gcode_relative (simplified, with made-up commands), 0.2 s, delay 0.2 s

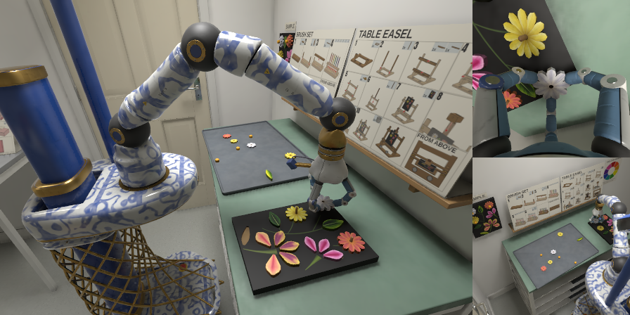R 563 -247 48, 0 -1 -100, 85 52 0, 47, tips 0 -31 135, 27 16 134, -27 16 134. Base. Camera 260 -673 470, 14 86 -49, 98 -20 -6

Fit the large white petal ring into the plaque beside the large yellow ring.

G91 G1 X-0.4 Y0.8 Z-3.8 A0.2 B-0.1 C0.0 S32.0
